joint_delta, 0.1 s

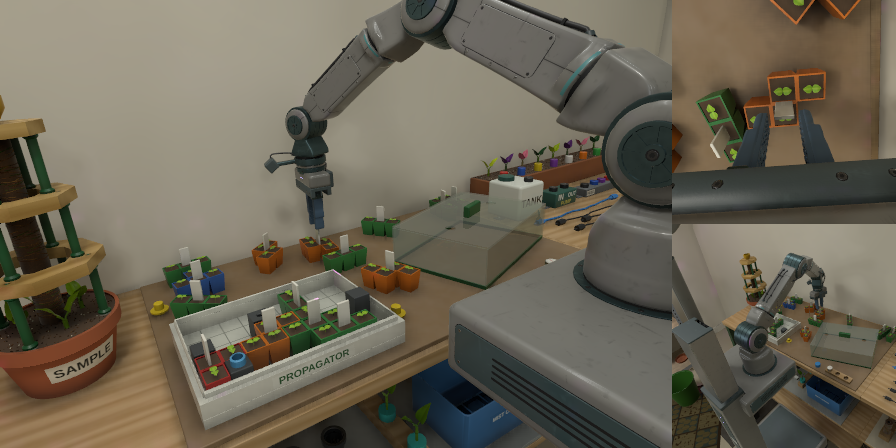R joints -2 57 18 71 -20 54 -59, 686 126 885, 1 -1 -100, 99 -14 1, 29. Torso joints 557. Camera -148 527 1206, 83 -45 -34, -50 -86 -7

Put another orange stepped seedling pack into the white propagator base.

R497518495501496479506497
